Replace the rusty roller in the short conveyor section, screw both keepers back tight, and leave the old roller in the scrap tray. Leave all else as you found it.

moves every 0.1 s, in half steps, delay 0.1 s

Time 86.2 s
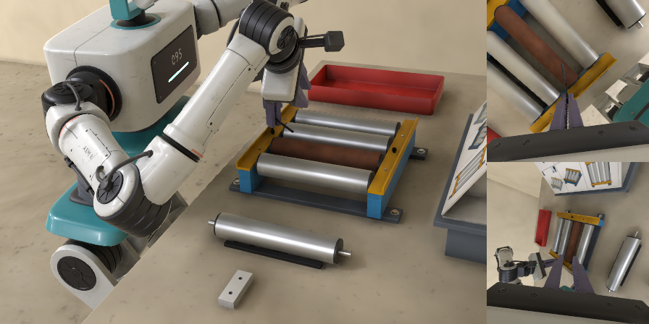C530 R521612503523571567477571433023e456612429 L508660569500600500406500465004e529600640

L492500501500614500500e502506500
L492502503500616500500
L494500503500616500500
L496500504500616500500
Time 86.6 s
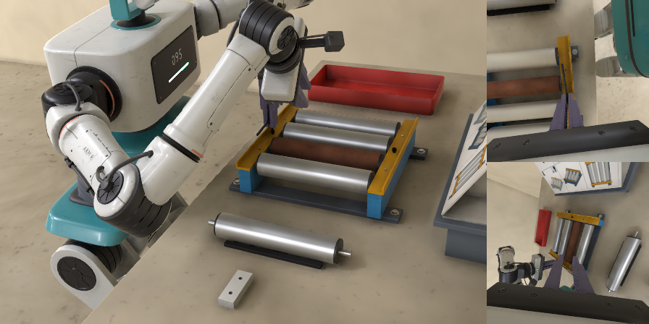C530 R521612503523571567477571433023e456612429 L507660569500600500413500549004e529602640

L497500506500616500500
L497500506500614500500e499508508
L499500506500614500500
L501500508500616500500
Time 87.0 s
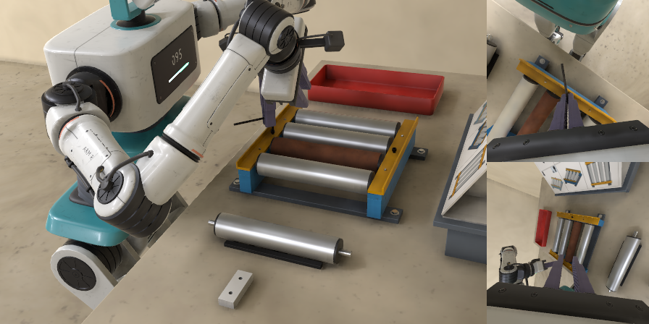C530 R521612503523571567477571433023e456612429 L506660570500600500481500598004e529606640

L501500508500616500500
L503500506500614500500
L505500506500612500500e499510506
L504500504500592500500
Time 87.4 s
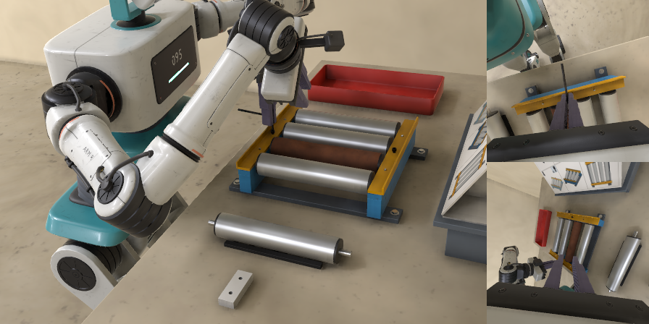C530 R521612503523571567477571433023e456613429 L506660571500600500554500584004e529609641

L502502502500568500500
L502504502500536500500
L502506500500512500500
L500508500
